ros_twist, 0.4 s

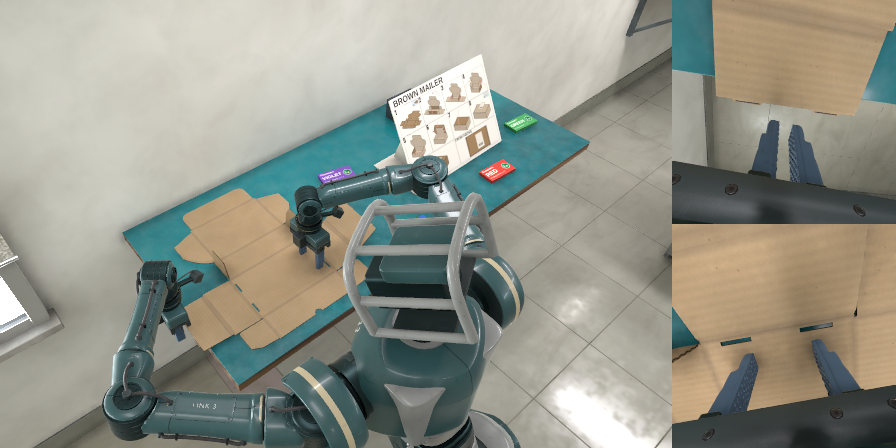R 491 -93 15, 0 -1 -100, -100 -5 0, 59. L 491 302 27, -3 2 -100, -100 6 3, 12. Base. Camera -300 463 1128, 54 -44 -71, -63 -78 0

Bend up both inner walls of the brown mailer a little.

right_twist: {linear: {x: 0.000, y: 0.000, z: 0.000}, angular: {x: 0.00, y: 0.00, z: 0.00}}
right_gripper: {position: 0.060}
left_twist: {linear: {x: 0.002, y: -0.017, z: -0.032}, angular: {x: 0.00, y: 0.00, z: 0.00}}
left_gripper: {position: 0.012}
cmd_vel: {linear: {x: 0.000, y: 0.000}, angular: {z: 0.000}}
